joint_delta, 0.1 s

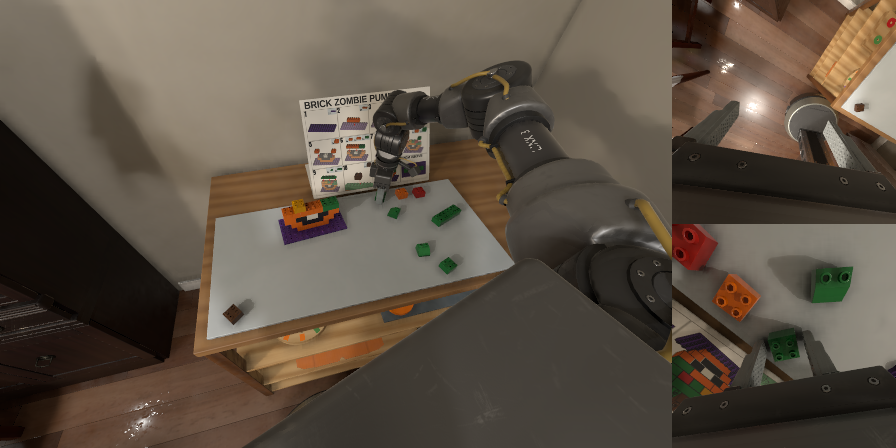R joints 93 43 -123 67 -61 14 74, 580 -477 25, 0 0 -100, -67 74 0, 48. L joints 146 39 -138 96 -81 39 131, 495 405 375, 0 0 -100, 0 -100 0, 110. Torso joints 685. Base. Head -30 50. Camera 117 -39 616, 56 -32 -77, -50 -87 0

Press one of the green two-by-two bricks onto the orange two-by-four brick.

R500500500500500500500460 B500500500
